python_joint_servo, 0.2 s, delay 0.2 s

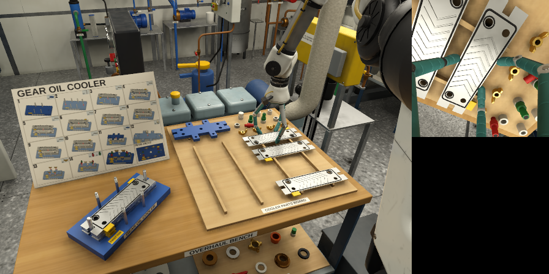R joints 7 112 -78 103 115 -20 43, 103 -720 877, 0 0 -100, 42 -91 0, 68, tips 0 -46 199, 31 20 199, -32 21 199. Torso joints 499. Base. Camera 244 213 1483, 9 -82 -56, -99 -12 1
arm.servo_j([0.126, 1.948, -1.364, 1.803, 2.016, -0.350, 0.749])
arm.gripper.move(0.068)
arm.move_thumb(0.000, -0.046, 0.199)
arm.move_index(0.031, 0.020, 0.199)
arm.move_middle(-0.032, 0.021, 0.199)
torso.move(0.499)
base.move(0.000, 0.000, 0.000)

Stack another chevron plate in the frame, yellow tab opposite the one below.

arm.servo_j([0.153, 2.056, -1.342, 1.885, 2.035, -0.401, 0.725])
arm.gripper.move(0.053)
arm.move_thumb(0.000, -0.036, 0.198)
arm.move_index(0.027, 0.011, 0.198)
arm.move_middle(-0.029, 0.013, 0.198)
